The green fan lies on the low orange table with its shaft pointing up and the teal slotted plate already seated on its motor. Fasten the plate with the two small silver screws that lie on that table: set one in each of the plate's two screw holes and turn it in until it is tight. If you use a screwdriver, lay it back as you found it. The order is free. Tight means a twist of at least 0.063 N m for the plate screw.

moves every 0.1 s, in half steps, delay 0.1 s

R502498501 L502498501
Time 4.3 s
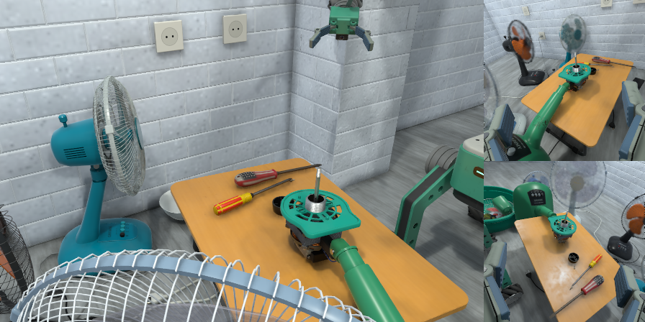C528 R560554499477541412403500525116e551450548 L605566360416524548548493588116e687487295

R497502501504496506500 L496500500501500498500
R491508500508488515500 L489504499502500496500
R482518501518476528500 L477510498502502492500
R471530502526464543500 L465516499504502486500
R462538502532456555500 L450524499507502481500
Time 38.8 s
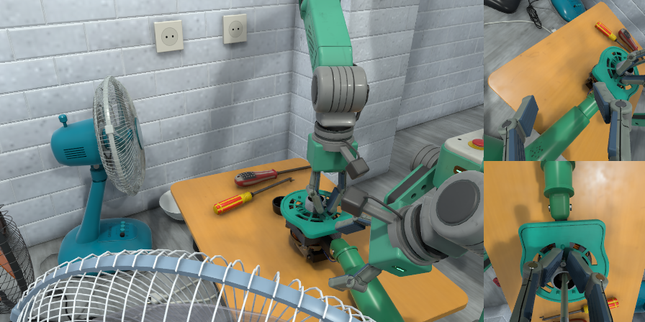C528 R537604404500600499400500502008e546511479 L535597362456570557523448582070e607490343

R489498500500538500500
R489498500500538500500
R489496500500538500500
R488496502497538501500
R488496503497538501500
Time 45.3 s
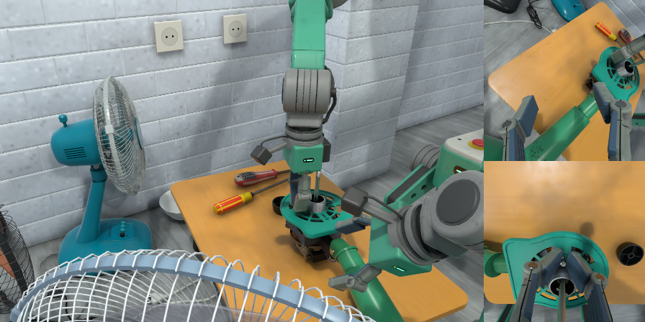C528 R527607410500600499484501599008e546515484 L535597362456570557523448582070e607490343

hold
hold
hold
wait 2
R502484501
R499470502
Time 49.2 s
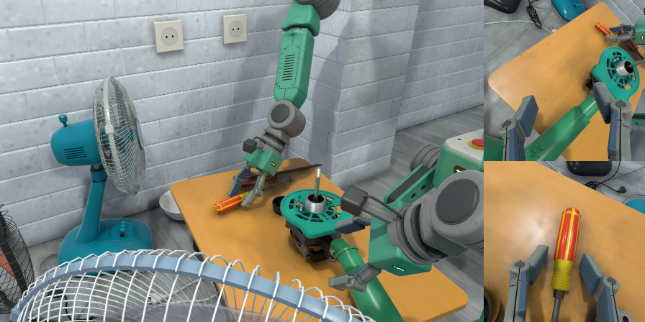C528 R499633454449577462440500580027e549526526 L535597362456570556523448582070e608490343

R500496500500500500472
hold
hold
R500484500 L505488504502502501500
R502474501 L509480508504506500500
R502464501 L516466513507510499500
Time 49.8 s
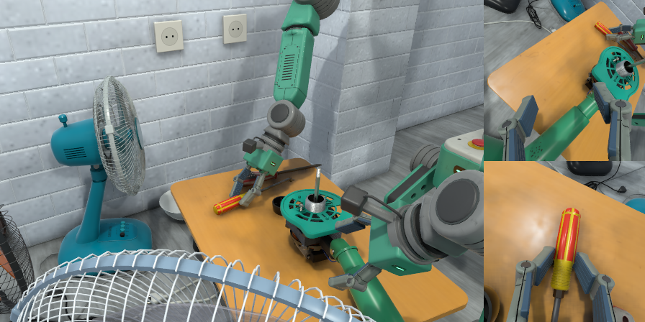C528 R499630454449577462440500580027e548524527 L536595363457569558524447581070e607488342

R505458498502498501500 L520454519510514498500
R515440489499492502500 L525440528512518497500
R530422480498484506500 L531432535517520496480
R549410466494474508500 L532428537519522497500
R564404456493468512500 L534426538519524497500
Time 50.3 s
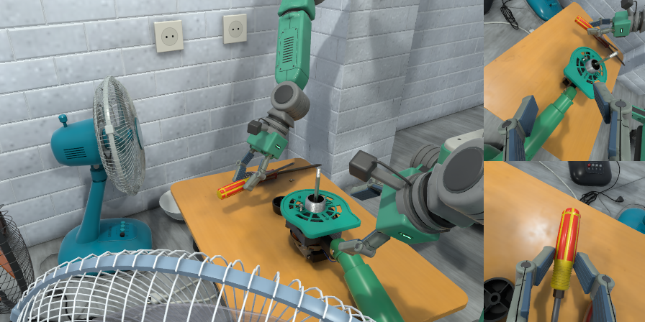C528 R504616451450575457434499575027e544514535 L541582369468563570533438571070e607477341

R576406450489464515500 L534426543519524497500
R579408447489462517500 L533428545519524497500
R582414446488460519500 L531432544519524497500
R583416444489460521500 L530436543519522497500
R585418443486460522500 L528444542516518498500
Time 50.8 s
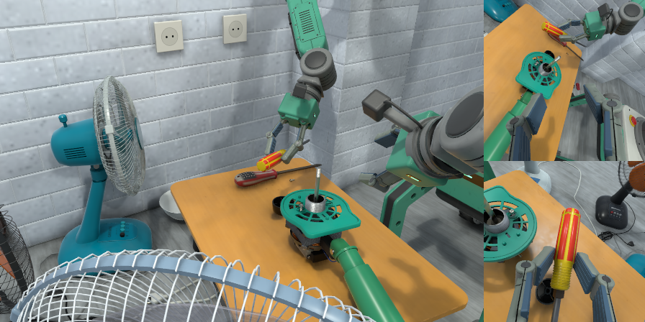C528 R524593438458563435413493549027e543508542 L550564380486551585545427552050e607467342

R585420443485462524500 L524454541514516497500
R585422443485464524500 L517466536512512498500
R583426444485466524500 L513478531509510499500
R572436452486470522500 L510490524
R559448462487476521500 L506496518
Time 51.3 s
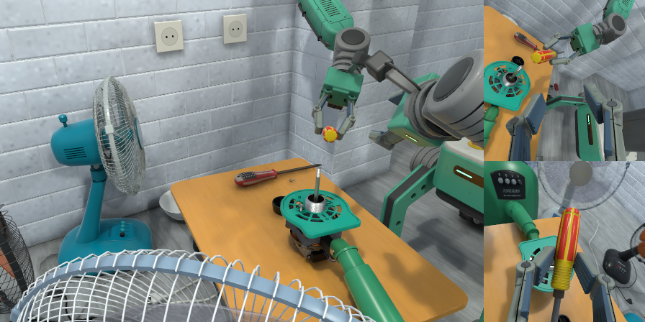C528 R546573423471546416405477521027e542507540 L554555390497543590549422539050e606463344

R542464472489484515500 L502498510
R529476482494490508500
R515486491
R506494496499498502500
hold
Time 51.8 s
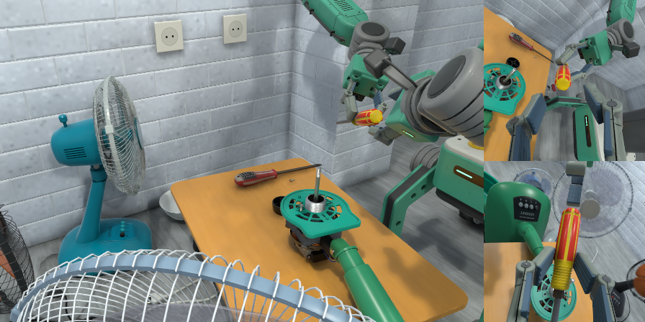C528 R554567418476539411406469512027e542508538 L554556392497542590549422538050e606463344

hold
L500508520503502499496
L498520540
L498528556e482532532
L499524554e483524534
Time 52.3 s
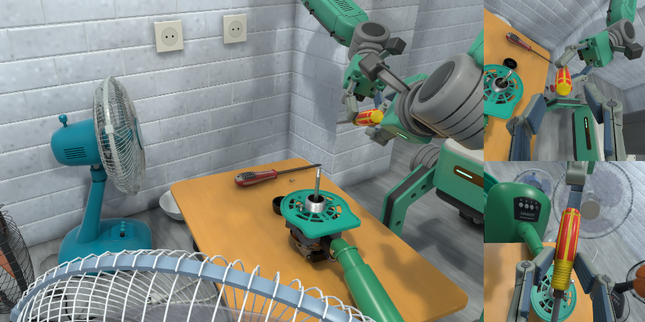C528 R554567418476538411406469512027e542508538 L554559397498541591549421537050e604467348

L501518548e487522525
L501514538e491522516
L502508525e493518510
L503506519e495510513
Le497506507
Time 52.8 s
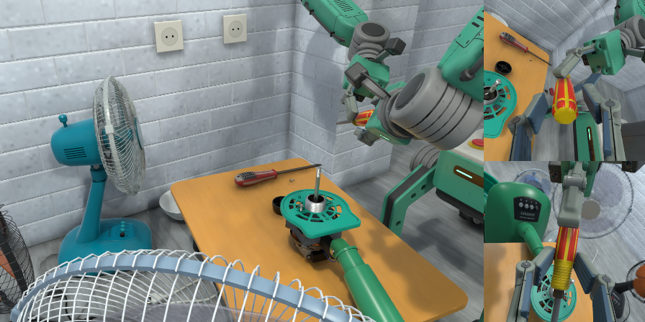C528 R554567418476538411406469512027e542509538 L554564408498541591549421537046e602471353

hold
R502498501
L501496498502500501460
L502496501502500501460
L502498501500500500460
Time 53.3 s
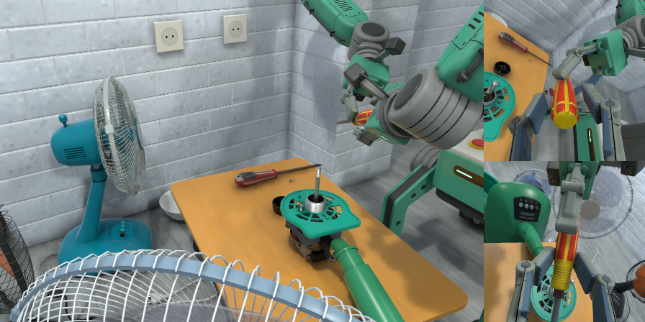C528 R554567418476538411406469512027e542508538 L554564409498541591549421537046e602471353

hold
hold
L503496499500500500467
hold
hold
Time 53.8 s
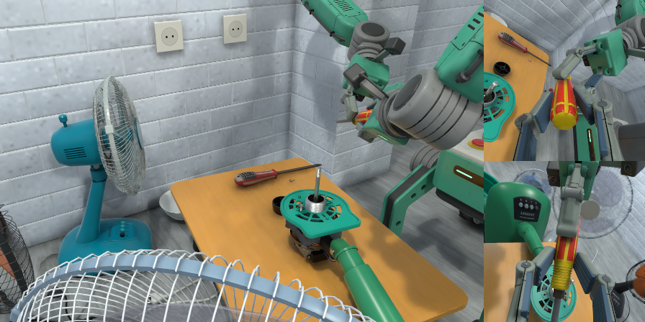C528 R554567418476538411406469512027e542508538 L554564409498541591549421537025e602471353

hold
hold
hold
hold
R500498500500500500523
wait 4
R503496499
hold
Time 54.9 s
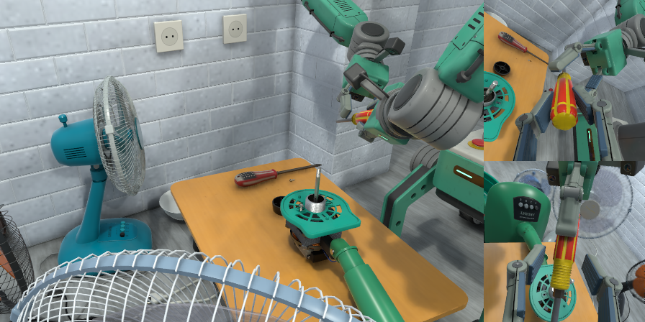C528 R554567418476538411406469512050e542508538 L554564409498541591549421537023e602471353

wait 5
R503498499
hold
R503496499
R503496499
hold
R502496501
R506486507
R511474515
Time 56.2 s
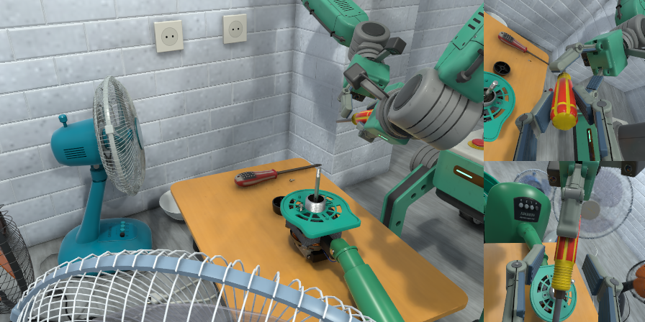C528 R554566419476538411406469512050e542508539 L554564409498541591549421537023e602471353

R513466525
R507466535505500498500
R483482556517498490500
R457500575529496482477 L500496496
R438522585541502476500 L497490481503498497500
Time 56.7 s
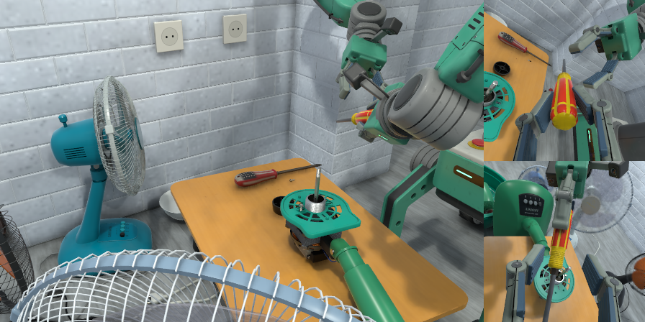C528 R552561431480550415404474507050e541494548 L554564409498541591549421537023e602471353

R434544585546510474500 L491484464508494491500
R435566586549520471500 L475484442522484473500
R442584586550530469500 L457486427537476453500
R451598586550540469500 L451496425544470438500
R463608582548548468500 L453504432539468429500
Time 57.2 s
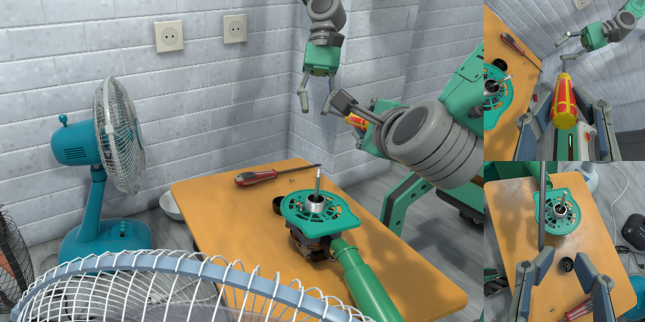C528 R536580454485583447402496522027e536473540 L545562393493521598516404522023e605486347

R473612580546552469500 L460512435526466424500
R481616575542554472500 L469518435509462421500
R488616569540552473500 L483524437491458424500
R495614563536548476500 L496526444477456432500
R498600551531540483500 L504524450469456445500
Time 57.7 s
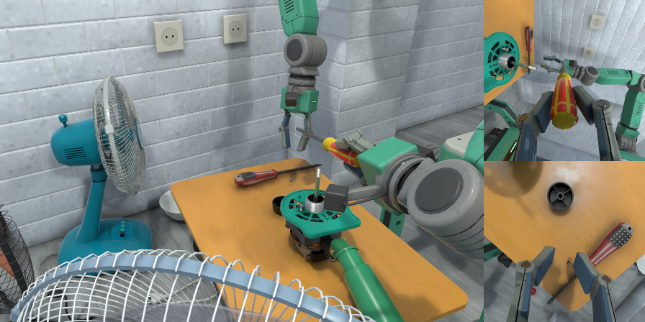C528 R531611473494599487423504564027e532480514 L538568377472528592446416509023e608488342

R501582539525532487500 L511520459470462459500
R501558524515520491500 L512512471477472473500
R500536511508512497500 L510508482485482485500
R502516505 L506502492492492492500
hold
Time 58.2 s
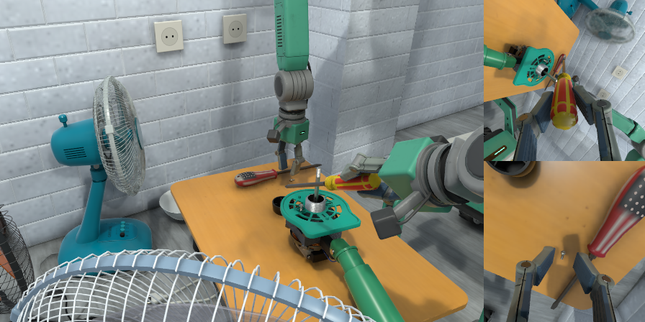C528 R531626479500600500435500576027e534489498 L540572370461552576426433508023e607473341

hold
R504496502
hold
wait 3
R504496502
hold
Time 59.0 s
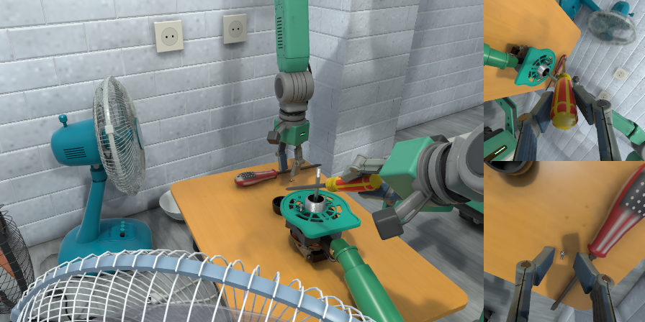C528 R531626479500600500435500576027e534489498 L540572370462552577426433508023e607473341

R504496502
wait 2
R504498502500500500497
R506502502
R506506502500498500500
R504508500500498500494
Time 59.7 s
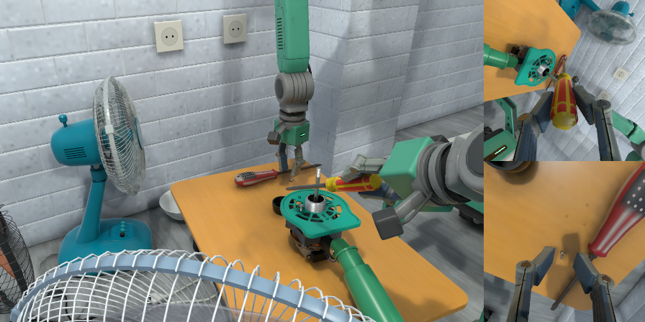C528 R531628479500600500435500576027e534490498 L540572370462552577426433508023e607473341

R504508500500498500490
R506508502
R504508502502498501500
R504508502
R504508500
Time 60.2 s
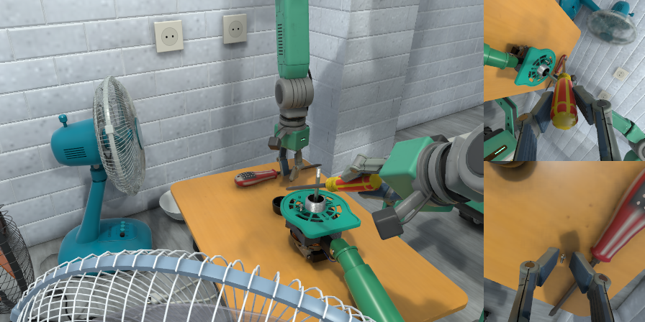C528 R531631479500600501434500575017e535493497 L540572370462552577426433508023e607473341

R504508502
R503506499
R502506501
R504506502
hold
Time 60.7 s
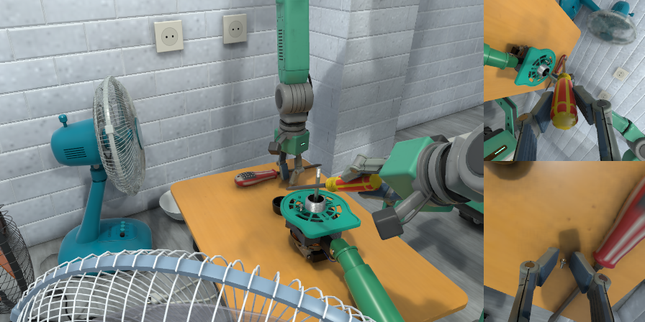C528 R531634480500600501434500575017e536496496 L540572370462552577426433508023e607473341

R503500499
hold
R504500502
R504500502
hold
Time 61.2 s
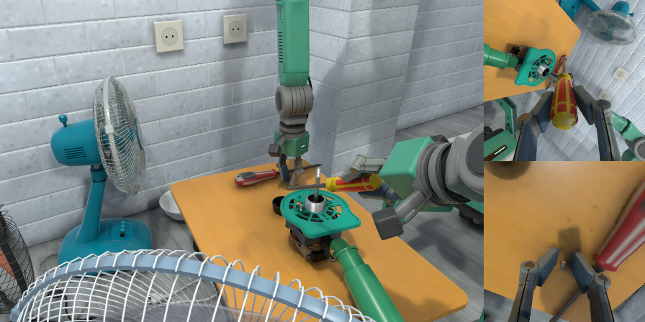C528 R531634479500600500434500575017e536497496 L540572370462552577426433508023e607473341

R504496502
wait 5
R503496499500500500483
hold
hold
R504496502
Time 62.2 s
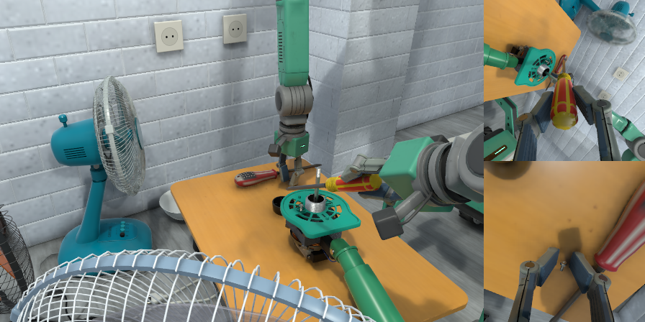C528 R531634479500600501434500575017e536497496 L540572370462552577426433508023e607473341

hold
hold
hold
hold
R502486501
R504474500
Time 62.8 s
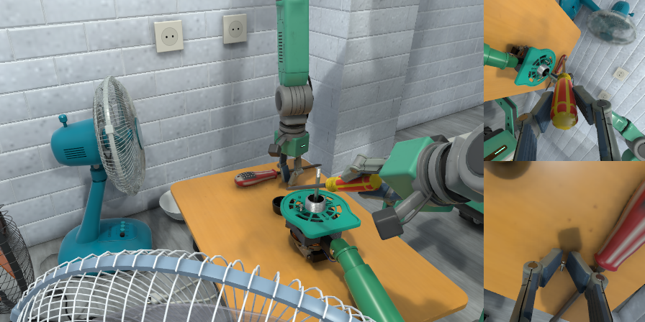C528 R531634479500600501434500575008e536496496 L540572370462552577426433508023e607473341

R505458498499500502500
R509446495498500504500
R514432487497502507500
R523426477495502511500
R528424464494502515500
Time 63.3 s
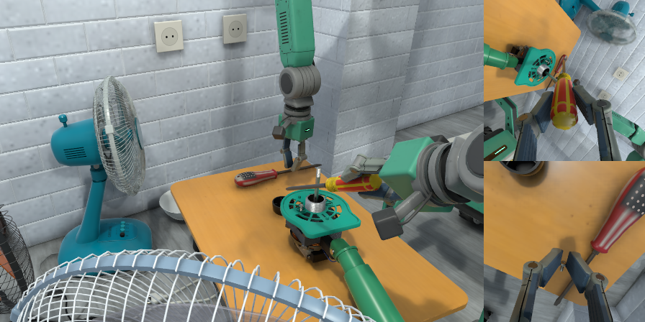C528 R534619477495600498434498575008e533485505 L540572370462552577426433508023e607473341

R531426452491502520500
R532432444490504524500
R532438440486504527500
R531446437483502530500
R529454436480502531500
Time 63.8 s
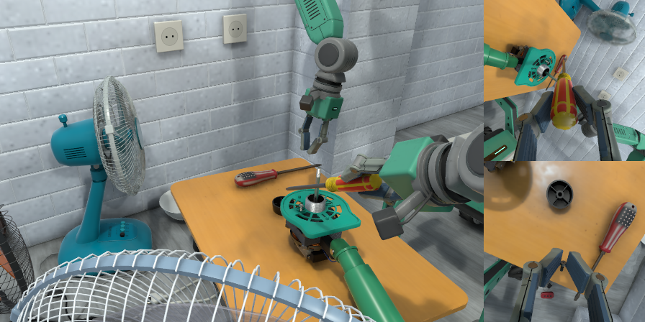C528 R541602462473596488438492578008e532483514 L540572370462552577426433508023e607473341

R525464435479502530500
R522472438479502530500
R518478442479502530500
R514482445477502529500
R512488446475502528500
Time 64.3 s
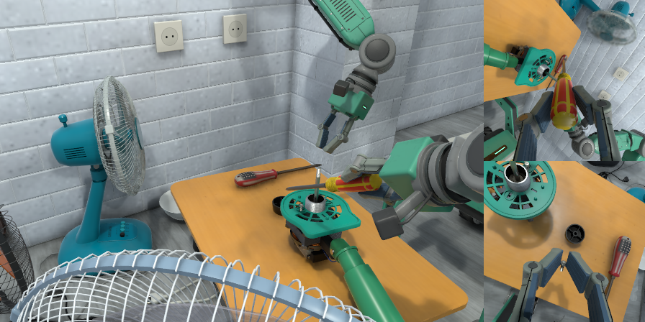C528 R546595446449581471442492581008e534494509 L540572370462552577426433508023e607473341

R509494447475502528500
R505496448474502530500
R504498450474502530500
R501502452475502528500
R499506452475502528500
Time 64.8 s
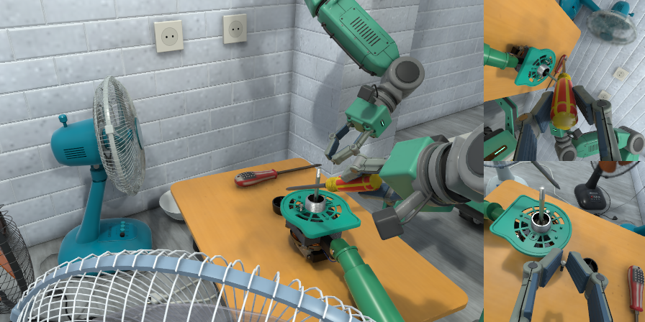C528 R547596431428553455445497584008e539509500 L540572370462552577426433508023e607473341

R497510451475500528500
R496514453475500528500
R493518456476502525500e538550457
R493520460480502522500
R492520468484500517500
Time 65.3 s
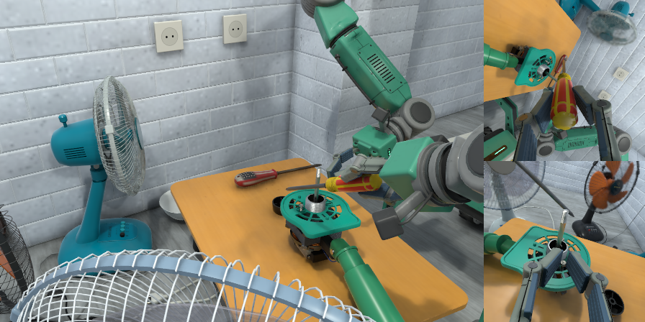C528 R545600420419527448447502585008e549523490 L540572370462552577426433508023e607473341

R492518477488500512500
R491516485493500506500
R493512491497500503500
R495506496
hold
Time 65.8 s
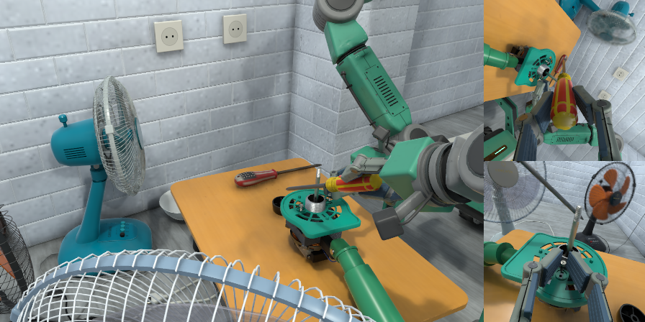C528 R544604416417519447447504584008e554529486 L540572370462552577426433508023e607473341

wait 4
R497498501
hold
hold
hold
R502498501
R502500501
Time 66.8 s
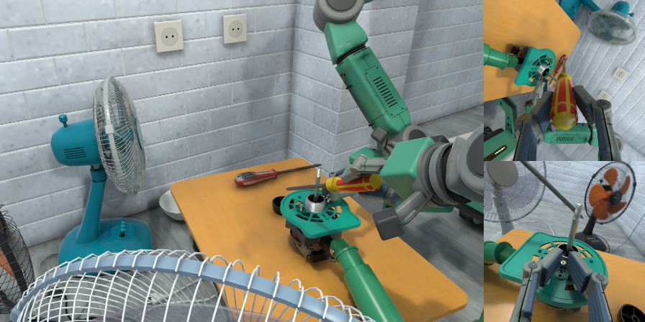C528 R543605416417519447447504584008e554529487 L540572370462552577426433508023e607473341

hold
R504500502
R504500502
R502500501
hold
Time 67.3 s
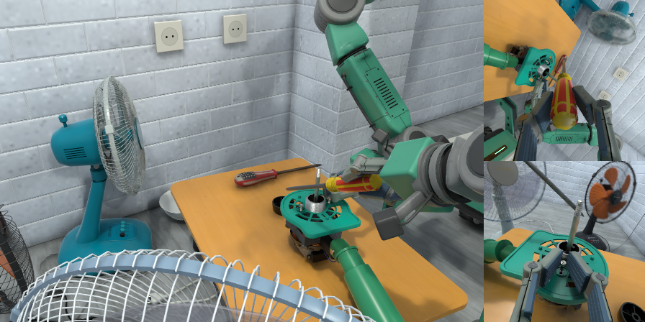C528 R543605416417519447447504584008e554529486 L540572370462552577426433508023e607473341

hold
hold
hold
hold
R501498503
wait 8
R500498500
hold
hold
R502498501
hold
R500500500
R500500500
R500500500
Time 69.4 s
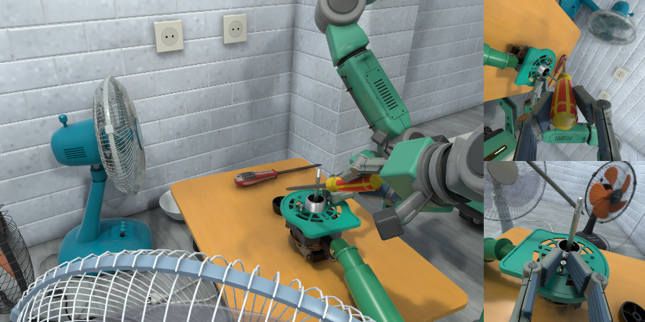C528 R543606416417519447447504584008e555530486 L540572370462552577426433508023e607473341

R500500500
R502500501
R502500501
hold
hold
hold
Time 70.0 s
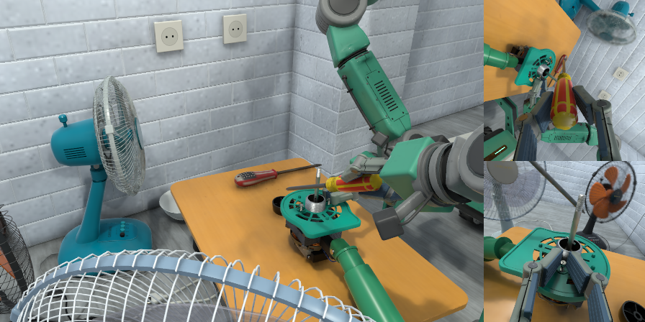C528 R543607416417519447447504584008e555530486 L540572370462552577426433508023e607473341

R500498500500500500510
R500498500500500500508
hold
hold
hold
hold
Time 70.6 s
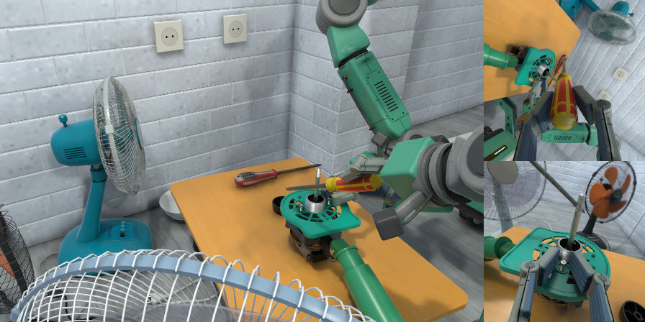C528 R543607416417519447447504584016e555531486 L540572370462552577426433508023e607473341

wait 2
R508492506
R515486511
R518476519502500496500
R518468525503500493500 L501494503498498499500
R512460533505500483500 L495490511493492495500
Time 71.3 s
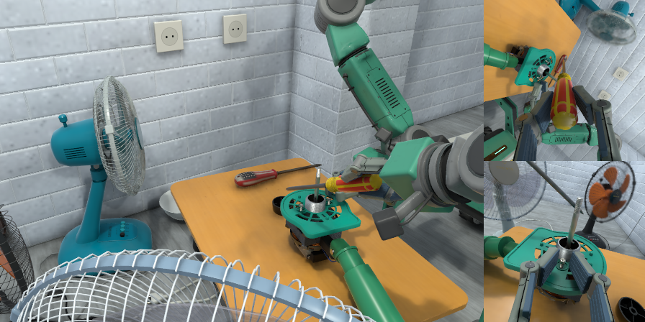C528 R546604419418521447447504584016e552528489 L540572370462552577426433508023e607473341

R504456543505500472500 L490482524487482490500
R493452551507504462500 L481470540480464485500
R487454555510510452540 L477462549476450481500
R483456556508516445540 L479460550478448480500
R480460552506522440540 L483464545484450482500e496438546
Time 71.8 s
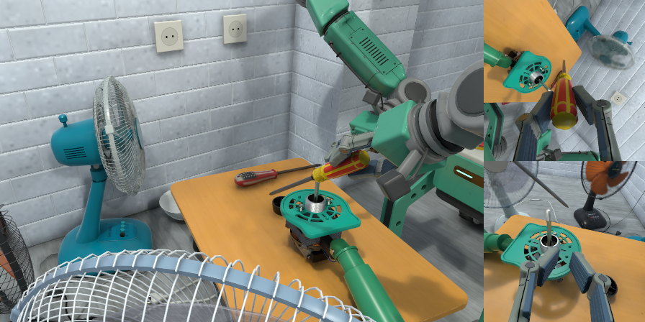C528 R546593431427550453454515587016e539510506 L536566378450567554418443495023e606454348

R478468541502528440540 L485470541487456484500e493454551
R479476530497532440540 L485470539490458483500e491460563
R479486519489534443523 L486468544492456479500e492458581
R480490507480534444500 L483462549492454473500
R483500495473532445500 L483466549490458467500
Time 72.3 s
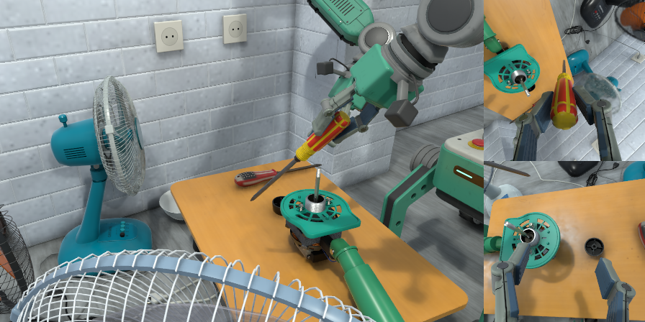C528 R540587440457584466497536593080e535497524 L531557391449583522417458463023e605441368

R481504483470528448500 L482468547491464466500
R485512474466522451500 L488472545491470464500e489520515
R485514468463518454500 L491474542492474462500e485536509
R490518467463512458500 L494478541493480460500e478556510
R491520466466508462500 L497484542493484460500e474574515
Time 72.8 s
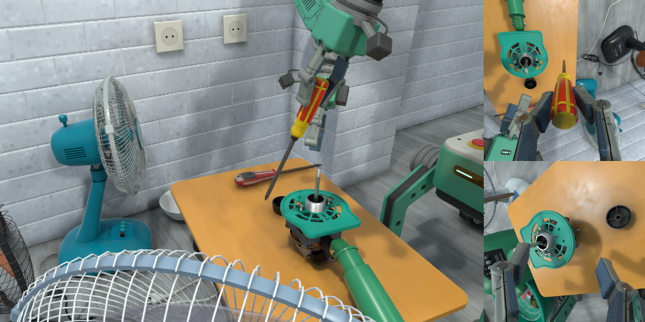C528 R536590434484584448533554578080e537499533 L527551402473596504419480444023e602446375

R494518467470504468500 L504496536493486465500e476578520
R495514472476502475500 L510506528494490473500e480572522
R498508480484502482500 L513510516496496483500e487552514
R499504487489500489500 L511512509e491536505
R501502494493500495500 L509506504
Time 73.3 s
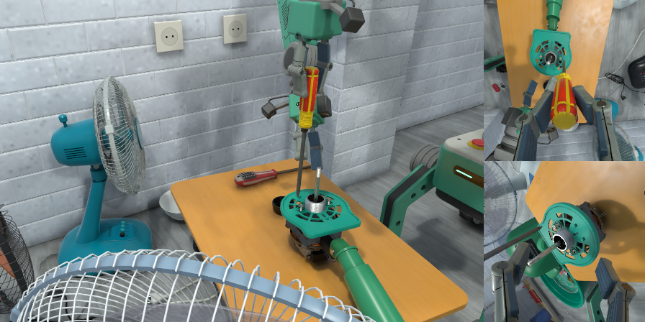C528 R534595427501573431550559564080e536498527 L528552410498600498422497438023e598460378

R501498498498500499500 L506502501500500500500
hold
hold
L503496499
hold
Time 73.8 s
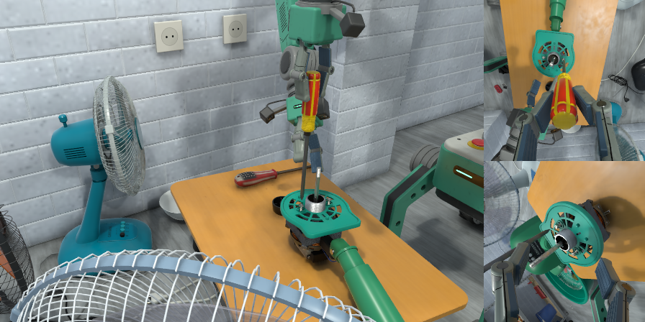C528 R533595427502571430550560563080e536498527 L528553411498600498422498438023e598460378

R504498500
hold
R504496500
hold
R503496499
hold
L503500499
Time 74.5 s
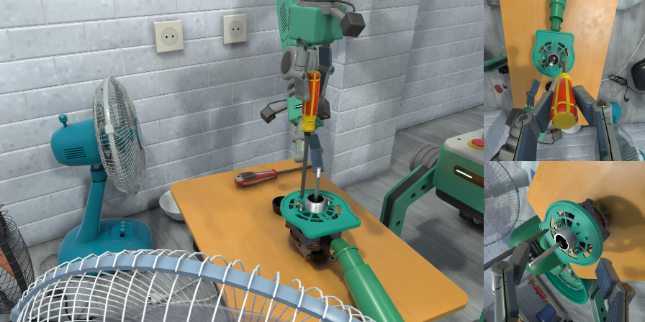C528 R534595427502571430550560563080e536499527 L528553411498600498422498438023e598460378

L502506501
L502510501501500498500
L502508501
L503506499
L503502499
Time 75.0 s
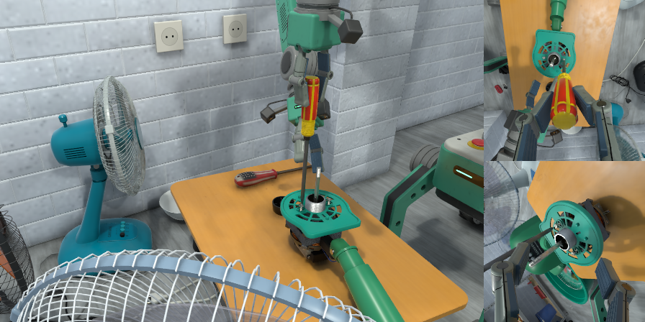C528 R534595427502571430550560563080e536499527 L528556411499600499422499438023e598463379

L503502499
L503502499
L504502502500526500500
L504502500500574500500e496528483
L504502500498610499500
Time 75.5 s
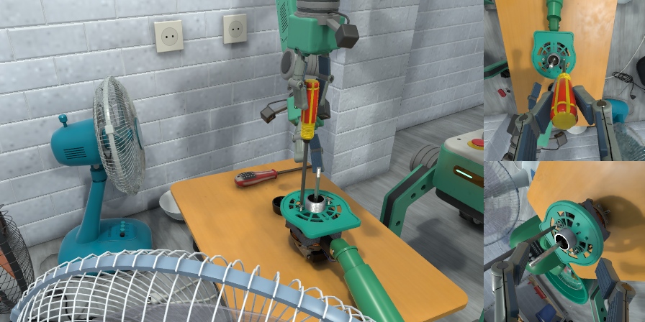C528 R534595427502571430550560563080e536499527 L528557411499600499409498458023e597465377

L504502500500622500500
L504502500501622498500
L504502500501624498500
L505502498501624498500
L507502499501624498500
